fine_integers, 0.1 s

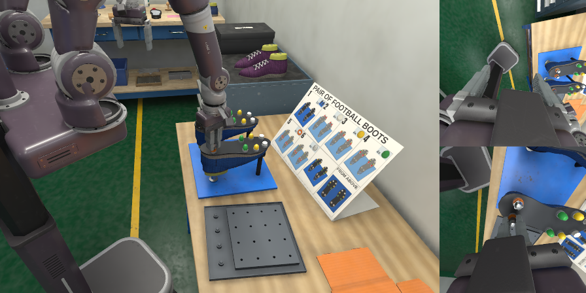R 358 -263 187, 1 0 -100, 99 -14 1, 16. L 370 138 391, 0 0 -100, 57 -82 0, 94. Base. Camera -140 -749 724, 58 53 -62, 69 -72 3
35774,-26319,18682,23680,20603,111,1572,37044,13809,39061,29971,9408,-3,9400,0,0,0

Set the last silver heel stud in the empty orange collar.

35751,-26275,18381,23688,20610,73,0,37067,13801,39050,29964,9406,9,9400,10,-2,1
